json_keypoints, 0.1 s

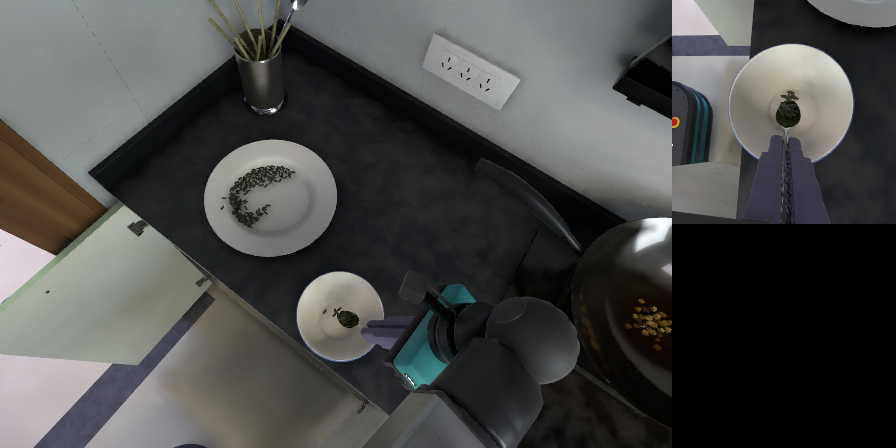R 752 -45 110, -11 37 -92, 98 -9 -16, 5. Camera 642 -8 676, 36 19 -91, 59 -81 7
{"arm": {"points": [765.9, -90.1, 220.0, 739.8, -44.1, 111.5, 764.5, -46.3, 107.6]}}

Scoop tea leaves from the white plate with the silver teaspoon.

{"arm": {"points": [765.8, -64.3, 227.4, 742.2, -37.2, 112.4, 761.9, -39.4, 109.6]}}
